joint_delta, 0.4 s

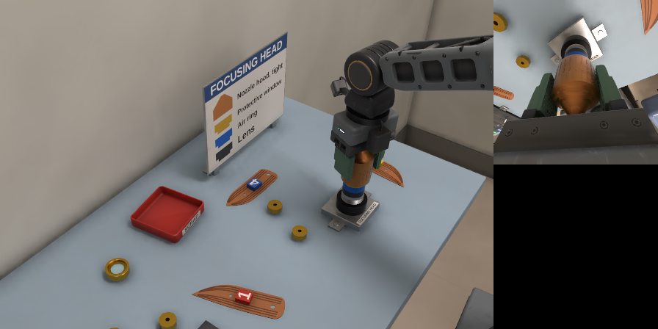R joints 16 4 112 1 63 -169, 423 -103 116, 1 1 -100, -47 -88 -1, 52. Torso joints 405. Camera 171 650 753, 41 -65 -64, -84 -54 0

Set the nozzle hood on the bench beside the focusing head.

R520574366500559514490
